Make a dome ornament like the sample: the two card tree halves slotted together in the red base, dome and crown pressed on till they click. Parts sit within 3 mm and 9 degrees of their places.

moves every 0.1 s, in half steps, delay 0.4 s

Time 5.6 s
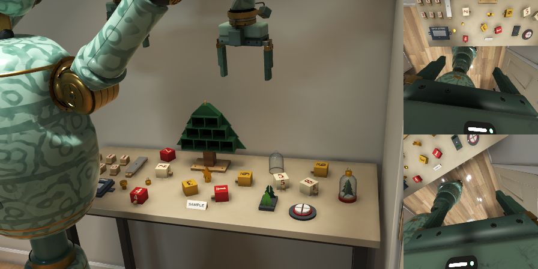C523 R525583525501600500586499449110e488516464 L442572595500600500586500450110e370526603

B530449571
B526454564
B522460555
B518467544
B513476532
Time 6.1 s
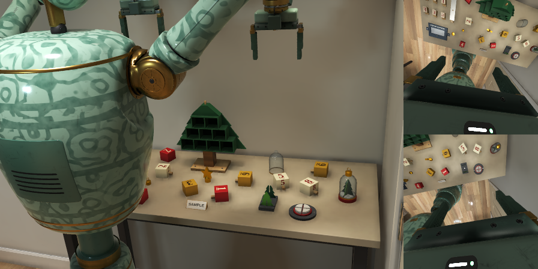C523 R550583567501600500597499475110e530516497 L450572611500600500597500475110e379526599

B507486519
hold
hold
hold
hold
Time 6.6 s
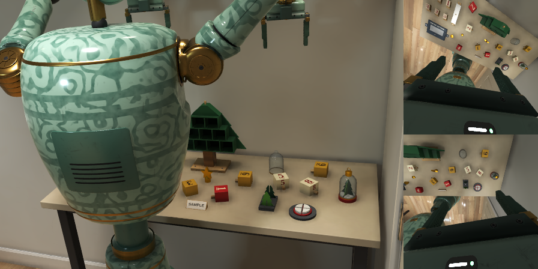C523 R559583599501600500600499493110e553516526 L453572623500600500600500494110e385525597

hold
hold
hold
hold
R499500498
